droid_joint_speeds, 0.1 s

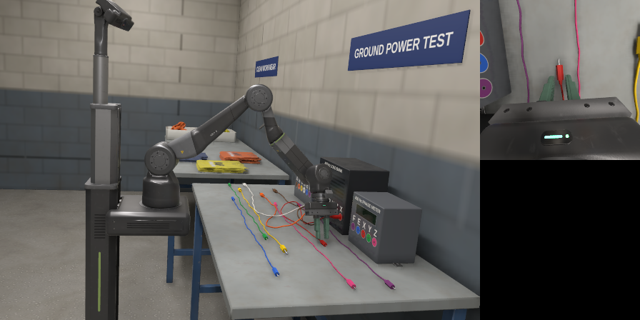R joints 10 61 74 -28 44 97, 644 -231 869, 2 -34 -94, -100 -6 0, 22. Torso joints 512. Base. Camera 84 -1546 1370, 18 97 -17, 98 -17 7

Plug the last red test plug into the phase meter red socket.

[0.02, 0.08, -0.02, -0.03, -0.06, 0.02, 0.80, 0.000, 0.000, 0.000, 0.00]
